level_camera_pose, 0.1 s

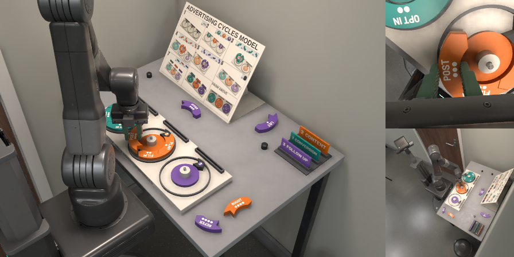R -198 973 1012, 0 100 0, 100 0 0, 30. Base. Camera 1040, 0 68 73, 100 0 0
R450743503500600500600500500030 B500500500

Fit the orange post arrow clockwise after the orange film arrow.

R450745503500600500600500499020
